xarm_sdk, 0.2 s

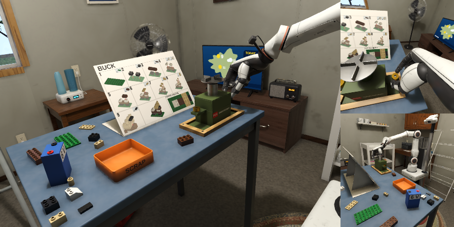R 598 -113 95, 23 45 -86, 90 -45 0, 15, tips 21 40 176, 21 93 178, 9 59 102, -14 57 92, -31 57 82. Base. Camera 57 679 398, 71 -60 -37, -67 -74 -9
arm.set_servo_cartesian([597.9, -112.9, 95.3, 179.9, -30.5, 63.6])
arm.set_gripper_position(92)
arm.move_thumb(21.4, 40.1, 176.2)
arm.move_index(21.3, 93.2, 177.8)
arm.move_middle(9.3, 59.3, 101.7)
arm.move_ring(-13.9, 57.2, 92.4)
arm.move_little(-31.0, 56.8, 82.0)
base.move(0.0, 0.0, 0.0)

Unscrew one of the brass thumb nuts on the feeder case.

arm.set_servo_cartesian([597.1, -112.0, 95.8, 179.5, -30.0, 53.5])
arm.set_gripper_position(96)
arm.move_thumb(21.5, 40.7, 176.3)
arm.move_index(21.3, 93.2, 178.8)
arm.move_middle(9.3, 60.3, 103.4)
arm.move_ring(-13.9, 57.3, 94.0)
arm.move_little(-30.5, 56.4, 83.6)
